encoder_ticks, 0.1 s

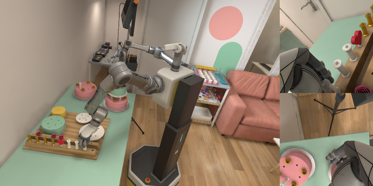R joints 88 36 -67 63 -71 75 -42, 703 72 340, 7 91 -41, -3 -41 -91, 104, tips 9 -10 133, 25 112 135, 6 113 135, -11 113 131. L joints 30 126 -93 116 -133 43 -42, 137 726 95, 0 4 -100, 17 -98 -4, 12, tips 16 -34 134, 26 -61 136, 7 -63 135, -11 -44 71. Torso joints 730. Base. Camera -629 1175 1027, 56 -66 -50, -70 -70 15
3047,2452,1286,2767,1242,2900,1570,104,9,-10,133,25,112,135,6,113,135,-11,113,131,2386,3487,986,3371,532,2542,1571,12,16,-34,134,26,-61,136,7,-63,135,-11,-44,71,730,0,0,2048

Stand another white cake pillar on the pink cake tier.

3047,2452,1286,2767,1242,2900,1570,104,9,-10,133,25,112,135,7,113,135,-11,113,131,2386,3486,986,3371,531,2542,1571,0,17,-48,130,25,-56,134,7,-59,133,-11,-44,68,730,0,0,2048
